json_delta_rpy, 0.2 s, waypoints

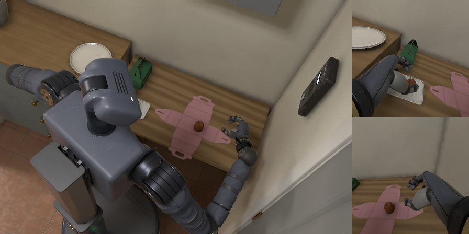R 542 -191 151, 8 71 -70, 98 6 17, 32, tips 15 23 124, 24 70 126, 6 71 126, -10 40 66, -22 39 59. L 380 221 96, 61 -47 -64, -61 -79 1, 49, tips 15 -15 125, 24 -79 125, 7 -79 125, -10 -41 66, -22 -39 60. Base. Camera -217 -401 1448, 42 26 -87, 67 -74 10

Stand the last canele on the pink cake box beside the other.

{"right": {"position": {"x": -0.1, "y": -0.2, "z": -0.6}, "thumb": {"thumb_x": -0.1, "thumb_y": -0.5, "thumb_z": 0.3}, "index": {"index_x": 0.0, "index_y": -0.1, "index_z": 0.0}, "ring": {"ring_x": -0.2, "ring_y": 0.0, "ring_z": -0.2}, "little": {"little_x": 0.2, "little_y": 0.1, "little_z": 0.0}}, "left": {"position": {"x": -1.3, "y": 3.6, "z": -0.1}, "rotation": {"roll": 0.1, "pitch": 0.0, "yaw": 0.2}, "thumb": {"thumb_x": 0.0, "thumb_y": 0.1, "thumb_z": 0.0}, "index": {"index_x": 0.0, "index_y": -0.1, "index_z": 0.0}, "middle": {"middle_x": 0.0, "middle_y": -0.1, "middle_z": 0.0}, "ring": {"ring_x": 0.0, "ring_y": -0.1, "ring_z": 0.1}, "little": {"little_x": 0.2, "little_y": 0.0, "little_z": 0.0}}, "base": {"forward": -0.1, "left": 0.0, "turn_left": 0.0}}
